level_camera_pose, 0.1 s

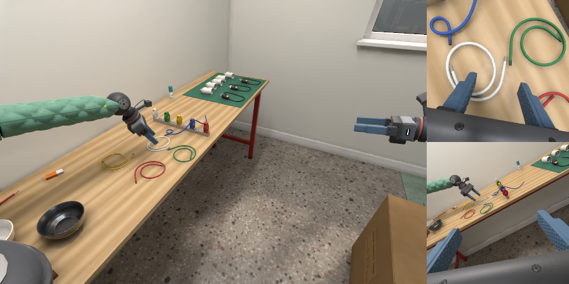R 452 340 576, -82 20 54, 58 24 78, 110. L -265 534 790, 45 87 20, 39 1 -92, 60. Camera 1406, 0 58 82, 100 0 0
R613585394418520554558524578110 L434634447545587520539501408060

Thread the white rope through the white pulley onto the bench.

R613585394418520554558523578110 L432635444545587517536500407060
